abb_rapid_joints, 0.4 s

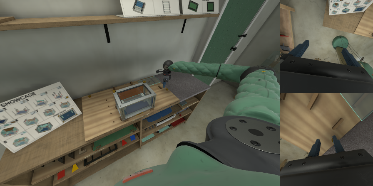R joints 66 77 -79 102 -98 79 -28, 677 -585 952, 0 0 -100, 80 -60 -1, 41. L joints 23 112 -2 113 118 -102 21, 495 600 1435, 0 0 -100, 0 -100 0, 110. Torso joints 773. Base. Head -27 43. Camera 132 -37 1537, 65 -33 -69, -45 -89 0
T_ROB_R: MoveAbsJ [65.6,77.3,-78.8,102.3,-97.7,78.7,-28.0], vmax, fine, tool0;
T_ROB_R: g_MoveTo 40.6;
T_ROB_L: MoveAbsJ [23.4,112.4,-1.7,112.9,118.5,-101.7,20.9], vmax, fine, tool0;
T_ROB_L: g_MoveTo 110.0;
Set_torso [772.6];
Set_base [0.0,0.0,0.0];
Set_head [-26.9,43.3];

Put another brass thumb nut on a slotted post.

T_ROB_R: MoveAbsJ [62.9,78.5,-79.3,98.1,-97.6,74.9,-65.5], vmax, fine, tool0;
T_ROB_L: MoveAbsJ [23.4,112.4,-1.7,112.9,118.4,-101.7,20.9], vmax, fine, tool0;
Set_head [-26.8,43.3];
